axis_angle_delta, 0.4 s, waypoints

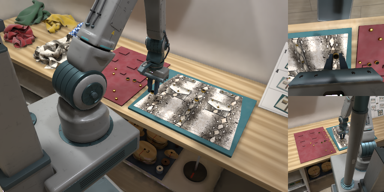R 428 52 80, 0 1 -100, -19 98 1, 19. Base. Camera -211 -485 712, 58 53 -62, 70 -72 4

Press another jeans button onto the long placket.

position: 5.5 -10.6 -0.9; rotation: -0.64 -0.71 -0.27 0.2; gripper: 0.0
base: 0.0 0.0 0.0
